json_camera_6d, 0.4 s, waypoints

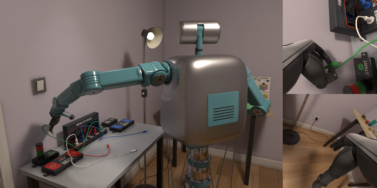R 509 270 1709, 1 97 23, -38 -21 90, 96, tips 15 -12 123, 21 106 124, 4 106 125. L -520 210 1284, -43 90 2, 28 16 -95, 1, tips 18 -35 107, 18 -57 108, 7 -45 62. Base. Camera 657, -1 -97 -23
{"right": {"position": [0.509, 0.270, 1.709], "rotation": [-0.924, 0.102, -0.369, -0.382, -0.210, 0.900], "gripper": 0.096, "thumb": [0.015, -0.012, 0.123], "index": [0.021, 0.106, 0.124], "middle": [0.004, 0.106, 0.125]}, "left": {"position": [-0.520, 0.210, 1.284], "rotation": [0.856, 0.405, 0.322, 0.282, 0.157, -0.947], "gripper": 0.001, "thumb": [0.018, -0.035, 0.107], "index": [0.018, -0.057, 0.108], "middle": [0.007, -0.045, 0.062]}, "base": [0.000, 0.000, 0.000]}

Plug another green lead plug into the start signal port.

{"right": {"position": [0.509, 0.270, 1.709], "rotation": [-0.924, 0.102, -0.368, -0.382, -0.210, 0.900], "gripper": 0.096, "thumb": [0.015, -0.012, 0.123], "index": [0.021, 0.106, 0.124], "middle": [0.004, 0.106, 0.125]}, "left": {"position": [-0.512, 0.198, 1.285], "rotation": [0.910, 0.282, 0.304, 0.266, 0.166, -0.950], "gripper": 0.000, "thumb": [0.020, -0.059, 0.090], "index": [0.024, -0.033, 0.088], "middle": [0.007, -0.045, 0.062]}, "base": [0.000, 0.000, 0.000]}
